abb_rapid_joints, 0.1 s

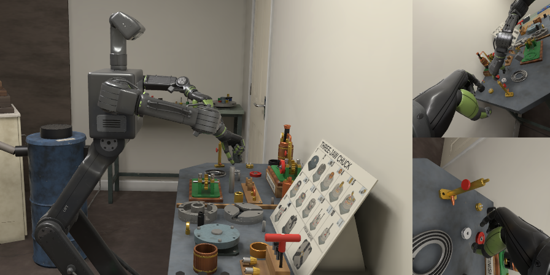R joints 78 3 -98 90 33 -69 39, 498 111 57, 36 -28 -89, 60 80 -1, 28, tips 15 17 124, 15 77 125, 6 43 74, -10 40 66, -22 39 60. L joints 96 106 -97 121 133 -42 -54, 365 334 205, 27 -31 -91, -61 68 -41, 35, tips 15 -13 125, 15 -81 126, 6 -43 74, -10 -40 66, -21 -39 60. Torso joints 448. Base. Camera 305 -1729 546, 3 98 -21, 100 -3 3
T_ROB_R: MoveAbsJ [77.6,3.1,-97.9,90.4,33.1,-68.5,38.6], vmax, fine, tool0;
T_ROB_R: g_MoveTo 28.5;
T_ROB_R: Set_thumb [15.0,16.7,124.2];
T_ROB_R: Set_index [15.0,77.0,125.3];
T_ROB_R: Set_middle [6.2,43.4,74.1];
T_ROB_R: Set_ring [-10.0,40.3,66.1];
T_ROB_R: Set_little [-21.5,39.4,59.9];
T_ROB_L: MoveAbsJ [95.8,106.4,-97.4,121.5,132.8,-42.0,-53.9], vmax, fine, tool0;
T_ROB_L: g_MoveTo 34.7;
T_ROB_L: Set_thumb [14.7,-12.7,124.8];
T_ROB_L: Set_index [15.1,-81.3,125.7];
T_ROB_L: Set_middle [6.3,-43.4,74.3];
T_ROB_L: Set_ring [-9.8,-40.3,66.0];
T_ROB_L: Set_little [-21.5,-39.3,59.7];
Set_torso [448.1];
Set_base [0.0,0.0,0.0];

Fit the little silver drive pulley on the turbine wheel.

T_ROB_R: MoveAbsJ [78.3,6.1,-101.9,94.6,27.4,-61.4,31.7], vmax, fine, tool0;
T_ROB_R: Set_thumb [15.1,16.5,124.2];
T_ROB_R: Set_index [15.0,77.1,125.3];
T_ROB_R: Set_middle [6.2,43.4,74.2];
T_ROB_R: Set_ring [-10.0,40.3,66.0];
T_ROB_R: Set_little [-21.3,39.4,60.0];
T_ROB_L: g_MoveTo 34.3;
T_ROB_L: Set_thumb [14.7,-12.5,124.8];
T_ROB_L: Set_index [15.0,-81.1,125.7];
T_ROB_L: Set_middle [6.3,-43.4,74.4];
T_ROB_L: Set_ring [-9.8,-40.4,66.1];
T_ROB_L: Set_little [-21.3,-39.3,59.7];
Set_base [0.2,0.2,0.0];
